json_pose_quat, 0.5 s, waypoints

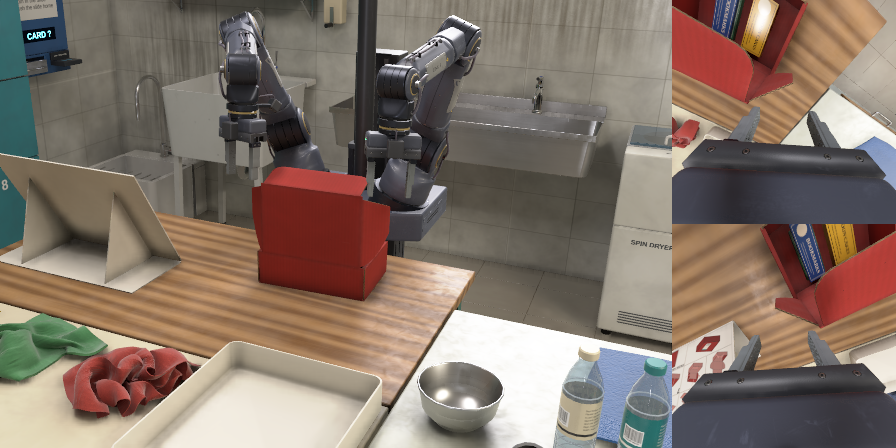R 534 -76 260, 10 2 -99, 35 93 5, 68. L 518 266 260, 10 0 -99, -44 89 -5, 68. Base. Camera 1903 727 751, -86 -36 -36, -39 92 2
{"right": {"position": [0.534, -0.076, 0.260], "rotation": [0.048, 0.181, 0.982, 0.017], "gripper": 0.068}, "left": {"position": [0.518, 0.266, 0.260], "rotation": [0.049, -0.229, 0.972, -0.013], "gripper": 0.068}, "base": [0.000, 0.000, 0.000]}

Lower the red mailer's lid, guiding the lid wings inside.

{"right": {"position": [0.540, -0.042, 0.220], "rotation": [0.000, 0.300, 0.954, 0.000]}, "left": {"position": [0.527, 0.232, 0.220], "rotation": [-0.001, -0.349, 0.937, 0.000]}}
